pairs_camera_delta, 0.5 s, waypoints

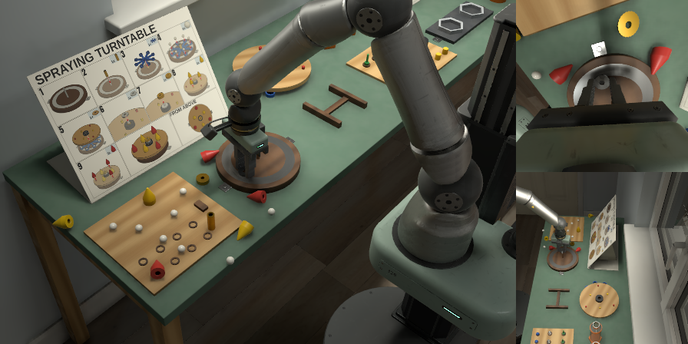R -30 -10 1376, -1 72 69, -60 -56 57, 27. Camera 978, 1 -72 -69

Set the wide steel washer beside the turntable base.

position x=-80 y=-36 z=-7 grip=-3
